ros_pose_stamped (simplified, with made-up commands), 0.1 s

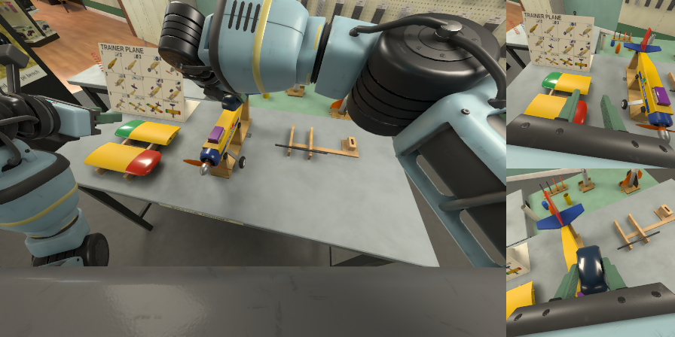R 624 53 269, 58 -26 -77, -41 -91 0, 43. L 521 348 281, 83 -6 -56, -18 -97 -17, 39. Base. Head 0 53. Camera 179 0 522, 60 0 -80, 0 -100 0
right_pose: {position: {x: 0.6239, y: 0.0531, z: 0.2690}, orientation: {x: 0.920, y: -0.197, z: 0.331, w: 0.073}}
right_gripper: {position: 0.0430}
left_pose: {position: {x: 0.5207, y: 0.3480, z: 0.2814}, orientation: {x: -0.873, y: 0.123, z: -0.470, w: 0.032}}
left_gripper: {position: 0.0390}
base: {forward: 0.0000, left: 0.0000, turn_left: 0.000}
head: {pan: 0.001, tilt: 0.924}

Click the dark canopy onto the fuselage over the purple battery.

right_pose: {position: {x: 0.6243, y: 0.0528, z: 0.2688}, orientation: {x: 0.920, y: -0.197, z: 0.331, w: 0.072}}
right_gripper: {position: 0.0330}
left_pose: {position: {x: 0.5210, y: 0.3474, z: 0.2811}, orientation: {x: -0.874, y: 0.122, z: -0.470, w: 0.033}}
base: {forward: -0.0164, left: -0.0269, turn_left: 0.099}
